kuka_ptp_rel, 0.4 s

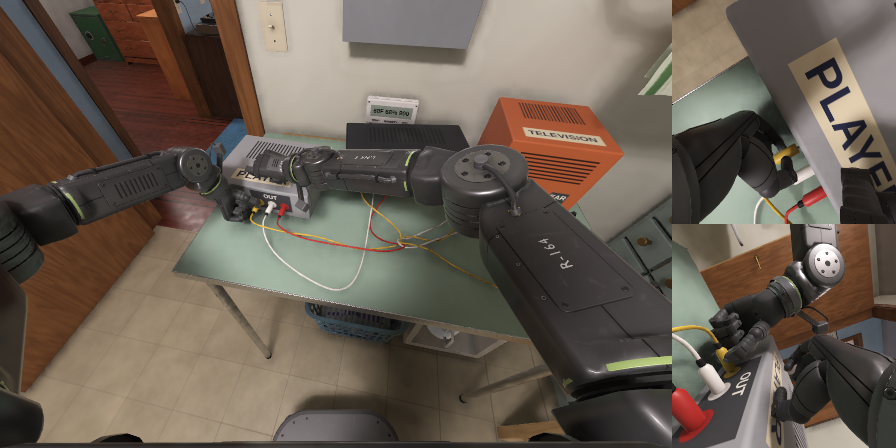R joints 87 1 -112 59 6 4 64, 636 179 99, 52 35 -78, 6 89 45, 13, tips 11 22 90, 14 58 91, 5 37 62, -8 34 55, -18 33 50. L joints 81 47 -98 78 103 -58 114, 590 198 35, 8 -85 -53, -11 -53 84, 1, tips 14 -29 90, 15 -47 91, 5 -38 53, -8 -36 47, -18 -35 43. Torso joints 741. Base. Head 0 50. Camera 127 1 529, 64 0 -77, 0 -100 0

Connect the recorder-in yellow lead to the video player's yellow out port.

R: PTP_REL {A1 -0.11, A2 0.08, A3 0.10, A4 0.12, A5 -0.07, A6 -0.10, A7 -0.11}
R: GRIP(13.3)
R: SET_thumb({thumb_x 2.3, thumb_y -0.1, thumb_z -0.4})
L: PTP_REL {A1 -0.06, A2 -0.97, A3 0.31, A4 -1.48, A5 0.26, A6 -0.36, A7 -0.51}
L: GRIP(0.0)
